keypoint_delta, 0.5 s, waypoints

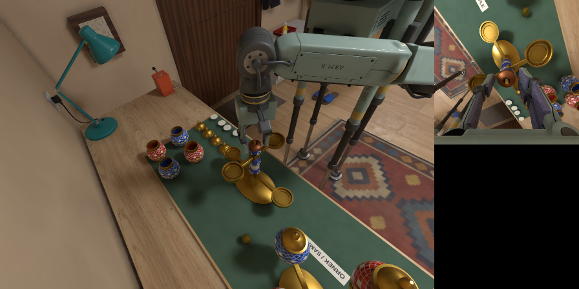R 45 417 361, 0 100 0, -99 0 -13, 47. Base. Camera 664, -11 75 65, 99 14 0

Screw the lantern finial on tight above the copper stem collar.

R496478485 B500500500
